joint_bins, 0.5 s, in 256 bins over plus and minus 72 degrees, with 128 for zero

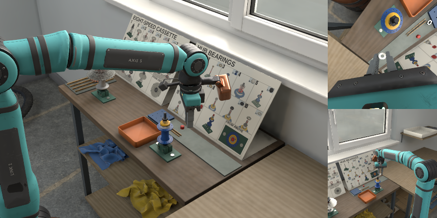R joints 11 -3 108 0 75 17, 610 -106 153, 0 -1 -100, 46 89 -1, 20. Camera -57 -912 873, 48 69 -54, 82 -58 0

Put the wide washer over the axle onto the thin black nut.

119 122 131 129 132 116 41
